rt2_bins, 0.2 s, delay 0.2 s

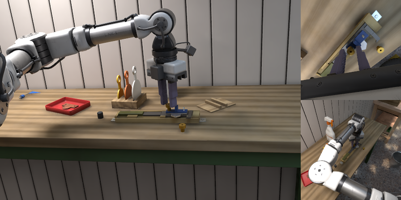R 699 176 59, 0 0 -100, 35 -94 0, 26. Base. Camera 342 -650 401, 32 88 -35, 92 -37 -9

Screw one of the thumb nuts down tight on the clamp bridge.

0 128 128 128 128 128 218 195 128 128 128
